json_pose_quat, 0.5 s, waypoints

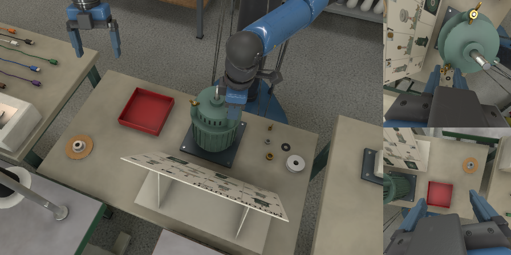R 434 -425 351, 34 6 -94, 17 -99 0, 94. L 491 -40 258, 0 0 -100, -100 -4 0, 30. Base. Camera 938 -45 914, -49 -13 -86, -20 98 -3
{"right": {"position": [0.434, -0.425, 0.351], "rotation": [0.014, -0.982, -0.082, -0.172], "gripper": 0.094}, "left": {"position": [0.491, -0.040, 0.258], "rotation": [0.000, 0.721, -0.693, 0.001], "gripper": 0.030}, "base": [0.000, 0.000, 0.000]}

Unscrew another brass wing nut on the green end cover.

{"right": {"position": [0.435, -0.426, 0.351]}, "left": {"position": [0.490, -0.040, 0.236], "rotation": [0.000, 0.722, -0.692, 0.000]}}
